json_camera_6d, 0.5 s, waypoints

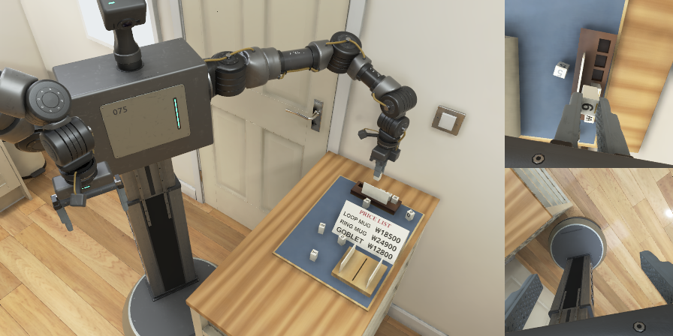R -342 102 915, 1 73 68, -88 33 -34, 110. L 437 11 1429, 0 73 68, 66 -51 55, 17. Base. Camera 1129, 0 -73 -68
{"right": {"position": [-0.342, 0.102, 0.915], "rotation": [0.473, 0.596, -0.648, -0.881, 0.326, -0.343], "gripper": 0.110}, "left": {"position": [0.437, 0.011, 1.429], "rotation": [-0.751, -0.449, 0.484, 0.660, -0.509, 0.553], "gripper": 0.017}, "base": [0.000, 0.000, 0.000]}

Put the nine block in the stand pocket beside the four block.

{"right": {"position": [-0.342, 0.103, 0.915], "rotation": [0.473, 0.597, -0.648, -0.881, 0.326, -0.344], "gripper": 0.110}, "left": {"position": [0.446, 0.052, 1.484], "rotation": [-0.783, -0.420, 0.459, 0.622, -0.536, 0.571], "gripper": 0.000}, "base": [0.000, 0.000, 0.000]}
